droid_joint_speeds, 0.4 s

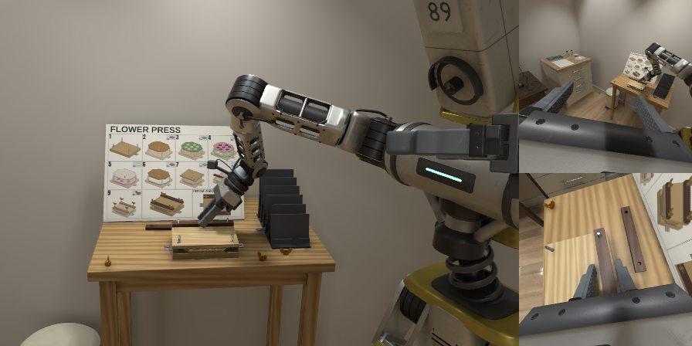R joints 110 35 123 105 123 67 -136, 282 -618 58, 60 -22 -76, -34 -94 0, 34. L joints 55 44 4 108 -68 86 -26, 410 202 473, 32 -93 -20, -94 -29 -20, 110. Torso joints 400. Base. Camera 787 512 576, -49 -82 -29, -86 50 5

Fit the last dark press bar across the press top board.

[0.12, -0.09, -0.19, 0.11, -0.10, 0.08, 0.07, 0.69, 0.00, 0.00, 0.00, 0.00, 0.00, 0.00, 0.00, 0.00, 0.000, 0.000, 0.000, 0.000]
